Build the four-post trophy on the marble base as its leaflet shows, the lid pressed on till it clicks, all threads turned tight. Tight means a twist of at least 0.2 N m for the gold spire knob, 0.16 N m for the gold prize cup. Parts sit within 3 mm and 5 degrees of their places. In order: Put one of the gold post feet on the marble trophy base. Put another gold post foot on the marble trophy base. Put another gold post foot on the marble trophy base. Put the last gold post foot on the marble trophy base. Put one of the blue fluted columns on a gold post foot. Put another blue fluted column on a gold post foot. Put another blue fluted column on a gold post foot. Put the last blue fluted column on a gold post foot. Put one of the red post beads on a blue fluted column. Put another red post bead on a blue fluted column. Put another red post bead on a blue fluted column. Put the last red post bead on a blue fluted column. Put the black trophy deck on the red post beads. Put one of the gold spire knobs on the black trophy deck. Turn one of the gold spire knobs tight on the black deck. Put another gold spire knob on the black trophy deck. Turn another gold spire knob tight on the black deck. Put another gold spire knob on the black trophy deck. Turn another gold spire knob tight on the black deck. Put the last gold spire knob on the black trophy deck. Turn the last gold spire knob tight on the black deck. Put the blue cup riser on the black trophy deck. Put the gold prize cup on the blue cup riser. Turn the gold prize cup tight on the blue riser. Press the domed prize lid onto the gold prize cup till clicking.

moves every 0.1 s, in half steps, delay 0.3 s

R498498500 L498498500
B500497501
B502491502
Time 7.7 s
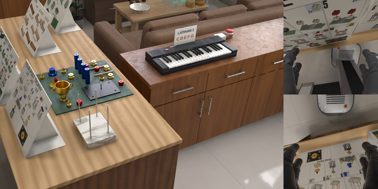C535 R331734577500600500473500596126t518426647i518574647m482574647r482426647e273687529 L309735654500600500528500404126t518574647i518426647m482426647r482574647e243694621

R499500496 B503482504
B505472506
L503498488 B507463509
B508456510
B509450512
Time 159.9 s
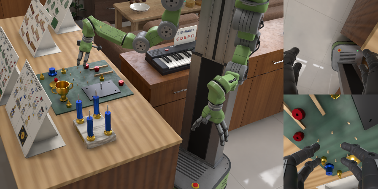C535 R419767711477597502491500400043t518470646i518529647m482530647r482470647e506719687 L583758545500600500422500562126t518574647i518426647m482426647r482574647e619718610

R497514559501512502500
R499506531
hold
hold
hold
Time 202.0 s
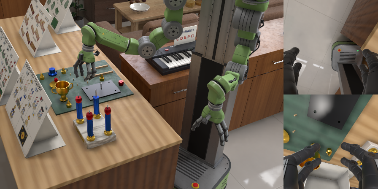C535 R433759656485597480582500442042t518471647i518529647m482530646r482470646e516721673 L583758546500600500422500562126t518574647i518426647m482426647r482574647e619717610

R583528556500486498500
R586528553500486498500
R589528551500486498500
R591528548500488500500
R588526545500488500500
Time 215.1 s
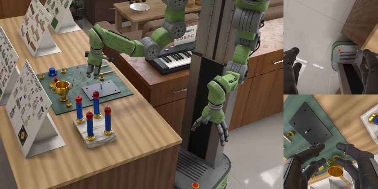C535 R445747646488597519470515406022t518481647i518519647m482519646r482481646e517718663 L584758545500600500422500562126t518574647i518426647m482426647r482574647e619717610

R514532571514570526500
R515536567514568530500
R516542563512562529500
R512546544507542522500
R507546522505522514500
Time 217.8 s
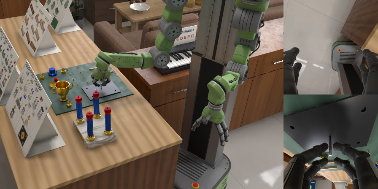C535 R449780675486587548404500472007t518489647i518512647m482513646r482488647e530732670 L584758545500600500422500562126t518574647i518426647m482426647r482574647e619717610

Rm500495500
Rt500503499i500497499m500499500r500502499
Rt500508497i500491496m500494497r500507496
Rt500511495i500486494m500489494r500513493
Rt500513494i500483492m500486492r500515492
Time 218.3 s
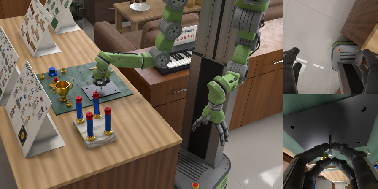C535 R449780675486587548404500472002t518491647i518509647m482508647r482495647e530732670 L584758545500600500422500562126t518574647i518426647m482426647r482574647e619717610

hold
Rm500487494
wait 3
R502478500
R500456500
R499438498498496500500
R496424493497490497500
R483418477495484495500
R470418462495478495500
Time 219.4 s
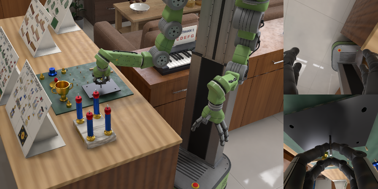C535 R449774675486587548404500472000t518492647i518508647m482507646r482496646e529732670 L583758545500600500422500562126t518574647i518426647m482426647r482574647e619717610

R459426447496472493500
R453434436494468492500
R454438432493468494500
R458438433493468496500
R463440428493466496500
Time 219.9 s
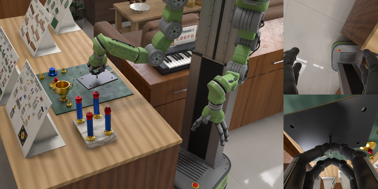C535 R441753665481590540412503453000t518492647i518508647m482507646r482496646e517726664 L584758545500600500422500562126t518574647i518426647m482426647r482574647e619717610

R469442423492464498500
R476446418494462499500
R483448416494460499500
R492452412496458501500
R501456410495458503500
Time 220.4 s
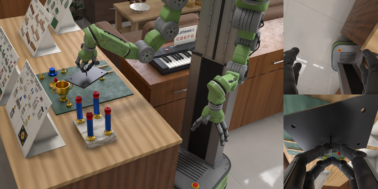C535 R430738644473592527432502427000t518492647i518508647m482507646r482496646e506717656 L584758545500600500422500562126t518574647i518426647m482426647r482574647e619717610

R509460408495458503500
R516464407497456505500
R526472407498454508500
R536478408498454508500
R545486412498456508500
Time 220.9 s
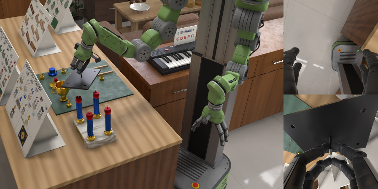C535 R428726618465593512466499406000t518492647i518508647m482507646r482496646e503712646 L584758545500600500422500562126t518574647i518426647m482426647r482574647e619717611

R553490416500456510500
R558498419501458513500
R557506425501460513500
R541520446500472508500
R525528471501484506500
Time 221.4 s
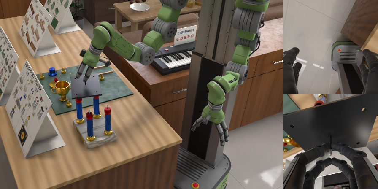C535 R439722593455589495508499400000t518492647i518508647m482507646r482496646e511714639 L584758545500600500422500562126t518574647i518426647m482426647r482574647e619717611

R511520490
hold
R501498502
hold
Re507482512
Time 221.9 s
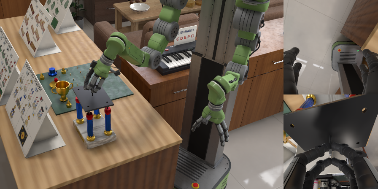C535 R447728582451586487526501404000t518492647i518508647m482507646r482496646e516718640 L584758545500600500422500562126t518574647i518426647m482426647r482574647e619717611

hold
R501498502498496500500
R501500504498492500500
R501502504498494500500
R501504502
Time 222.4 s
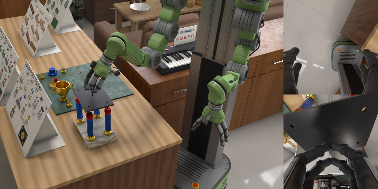C535 R447728582451586487527501404000t518492647i518508647m482507646r482496646e516718640 L584758545500600500422500562126t518574647i518426647m482426647r482574647e619717611

R502504500
R502506500
R501508502
R501508502
R501508502
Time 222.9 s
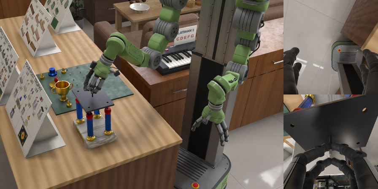C535 R447729582452586484530499405000t518492647i518508647m482507646r482496646e517719641 L584758545500600500422500562126t518574647i518426647m482426647r482574647e619717611

R503508503
R503506503
hold
hold
hold
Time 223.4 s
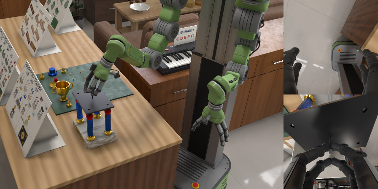C535 R447732582452586484530500405000t518492647i518508647m482507646r482496646e518720642 L584758545500600500422500562126t518574647i518426647m482426647r482574647e619717611

hold
hold
R501496502
hold
hold
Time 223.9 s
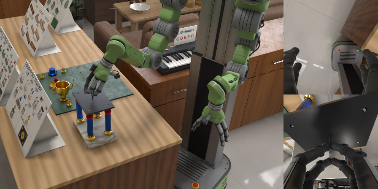C535 R447732582452586484530499405000t518492647i518508647m482507646r482496646e518720642 L584758545500600500422500562126t518574647i518426647m482426647r482574647e619717611

R502496500
hold
R501498502
R501504502
R501510502
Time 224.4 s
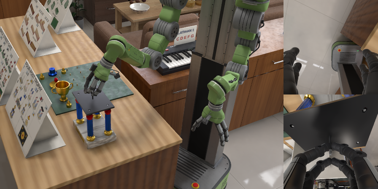C535 R447732582452586484530499405000t518492647i518508647m482507646r482496646e517720642 L584758545500600500422500562126t518574647i518426647m482426647r482574647e619717611

R502512500
R501512502t500509496i500488494m500490495r500511495
R501506502t500503499i500496499m500497499r500504499
Rt500499500i500501500m500501500r500499500
Rt500499500i500501500m500501500r500499500
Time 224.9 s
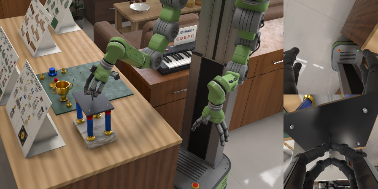C535 R447735582452586484530499405000t518492647i518508647m482507646r482496646e518721643 L584758545500600500422500562126t518574647i518426647m482426647r482574647e619717611

Rt500498500i500501500m500502500r500498500
Rt500498500i500502500m500502500r500498500
Rt500495500i500505500m500505500r500493500
Rt500490499i500510499m500511500r500487500
Rr500487500
hold
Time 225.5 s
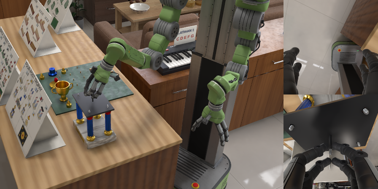C535 R447735582452586484530499405007t518489647i518511647m482510646r482493647e518721643 L584758545500600500422500562126t518574647i518426647m482426647r482574647e619717610

Ri500503500
hold
hold
hold
hold
